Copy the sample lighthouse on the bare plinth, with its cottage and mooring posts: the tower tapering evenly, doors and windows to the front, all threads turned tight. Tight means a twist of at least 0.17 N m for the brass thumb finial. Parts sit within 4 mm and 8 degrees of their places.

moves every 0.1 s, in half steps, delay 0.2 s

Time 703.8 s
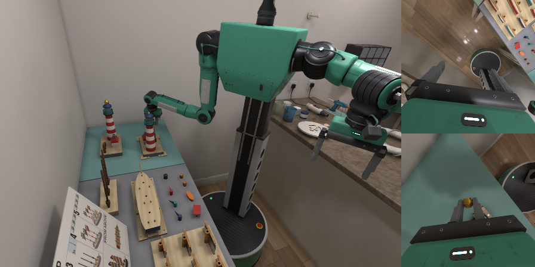C530 R435681583504599516597500478023e520635542 L601586364500600501418500557110e687549392

R507502507453520516500
R506500508451520518500
R505498510451520520500
R503498511453520522500
R503498511456520524500
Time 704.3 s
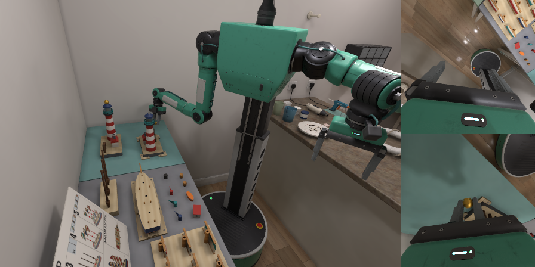C530 R436681585489595472591499460023e514635541 L601586364500600501418500557110e687549392

R503496511456520524500
R503496511457520526500e506498520
R502496513459520527500e527498533
R503504514462520530500e534498537
R503514514464518530500e531498534
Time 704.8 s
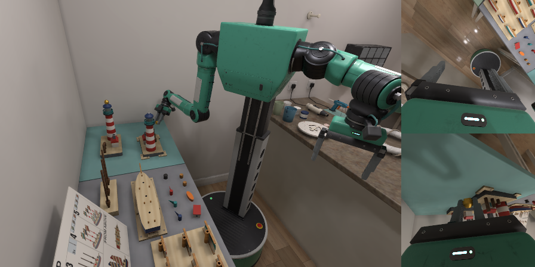C530 R437680587462572442583498444023e511635543 L601586364500600501418500557110e687549392

R503532511477512519500e515498528
R502546507489506509500
R500546503
R499534501
R500518503
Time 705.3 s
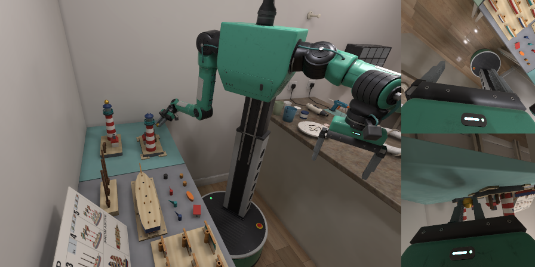C530 R437687589444549433576499436023e516634551 L601586364500600501418500557110e687549392

R500506503500500500500
hold
hold
hold
hold
hold
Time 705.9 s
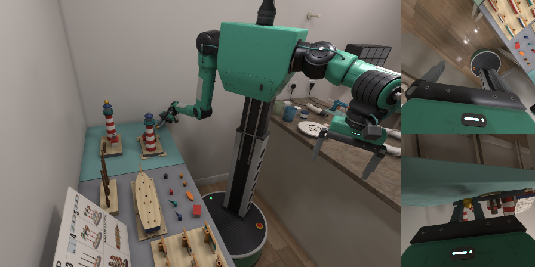C530 R437691589444550433576499435023e515634552 L601586364500600501418500557110e687549392

R501500501
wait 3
R500504500
R500510500
R499512501
R500512503
hold
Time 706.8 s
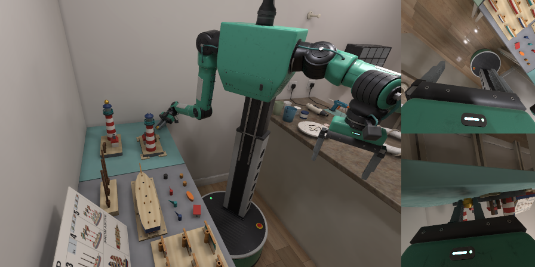C530 R437691589444550433576499436023e515634552 L601586364500600501418500557110e687549392

R500502503500500500516
hold
hold
hold
hold
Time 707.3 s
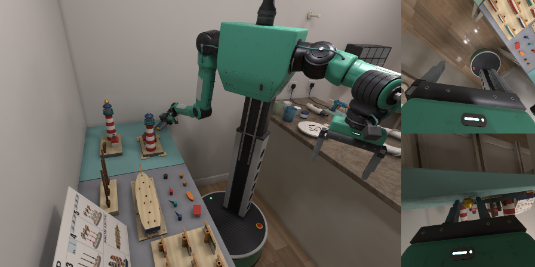C530 R437693589445549433576499436039e514634553 L601586364500600501418500557110e687549392

hold
R503488506
R509474508
R516452506503492497500
R523434502510482493500
R528416490521466486500e554492528
R533410476529452483500e579482562
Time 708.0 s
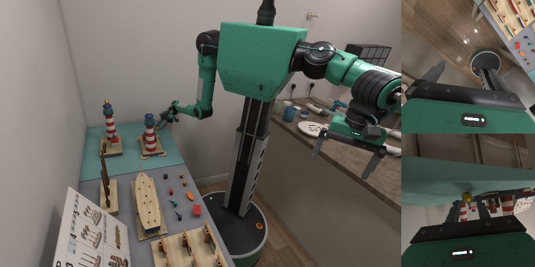C530 R438690590445550433577499436039e516634552 L601586364500600501418500557110e687549392

R536408470535442483500e586468593
R534412472536440484500e574454614
R527428479538440489500e556440628
R518450487538440494503e535428636
R506478497538440500500e513418637
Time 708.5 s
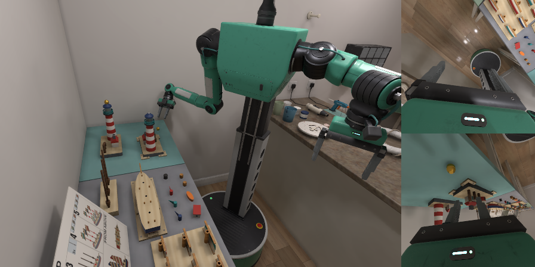C530 R447666584483574435596499473039e534628569 L601586364500600501418500557110e687549392

R496502504538440503503e491414628
R486530515539442508500e473434592
R477552522539442511503
R468570525537442515500
R463580528535442518503
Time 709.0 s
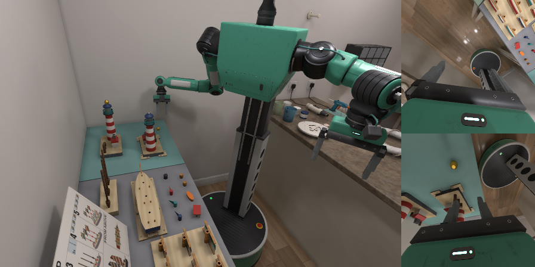C530 R448662583510593465596500526045e535609601 L601585364500600501418500557110e687549392

R464584527529448521500
R467582524524456522500
R479564516516472515500
R490542507507488507500
R497520503
